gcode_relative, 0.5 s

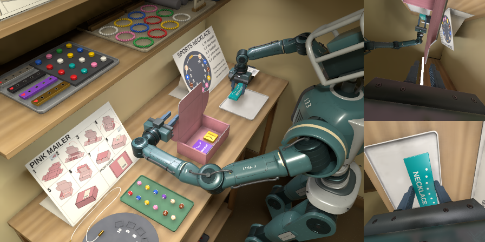R 530 -376 69, -1 0 -100, 100 5 -1, 49. L 587 176 255, 0 -100 1, 100 0 1, 28. Base. Camera 30 980 1098, 40 -63 -66, -84 -54 0

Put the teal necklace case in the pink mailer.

T1 G91 G1 X-4.3 Y65.1 Z24.5 A0.0 B0.0 C-0.5 S46.5
